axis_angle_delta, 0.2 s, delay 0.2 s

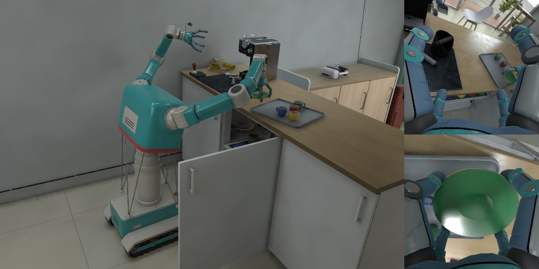R 575 -326 947, 13 -2 -99, 56 83 6, 89, tips 0 -50 123, 52 0 123, 0 52 123, -48 0 123. L 491 163 1180, 84 -48 -24, 10 -31 95, 120, tips 0 67 123, 66 0 123, 0 -66 123, -67 0 123. Base. Camera -762 -1761 1618, 50 75 -43, 84 -54 3

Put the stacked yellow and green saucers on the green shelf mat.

right position: 0.0 0.0 0.0; gripper: 7.4; thumb: 0.0 0.5 0.0; index: -0.8 -0.1 0.1; middle: 0.0 -0.8 0.0; ring: 0.7 -0.1 0.0
left position: 0.0 0.0 0.0; gripper: 12.0; thumb: 0.0 0.0 0.0; index: 0.0 0.0 0.0; middle: 0.0 0.0 0.0; ring: 0.0 0.0 0.0
base: -1.7 0.1 -0.4
